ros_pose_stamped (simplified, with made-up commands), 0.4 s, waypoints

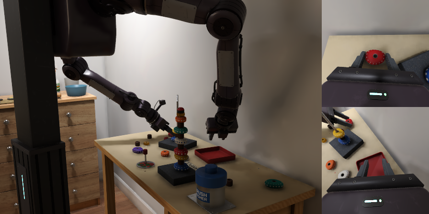R 514 -238 847, 47 56 -68, 76 -65 0, 40. L 595 96 778, 69 -27 -67, -36 -93 0, 60. Base. Camera -467 -968 1214, 67 72 -20, 73 -68 -2
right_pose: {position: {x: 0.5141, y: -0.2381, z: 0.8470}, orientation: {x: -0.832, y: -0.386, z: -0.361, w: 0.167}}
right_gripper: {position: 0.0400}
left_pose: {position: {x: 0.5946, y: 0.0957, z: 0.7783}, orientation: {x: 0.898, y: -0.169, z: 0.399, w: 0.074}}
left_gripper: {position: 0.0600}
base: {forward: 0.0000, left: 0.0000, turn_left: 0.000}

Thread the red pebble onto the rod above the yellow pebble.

right_pose: {position: {x: 0.5137, y: -0.2004, z: 0.8477}, orientation: {x: -0.832, y: -0.386, z: -0.361, w: 0.167}}
left_pose: {position: {x: 0.5926, y: 0.0939, z: 0.8434}, orientation: {x: 0.905, y: -0.126, z: 0.403, w: 0.055}}
left_gripper: {position: 0.0501}
base: {forward: -0.0001, left: -0.0002, turn_left: 0.000}
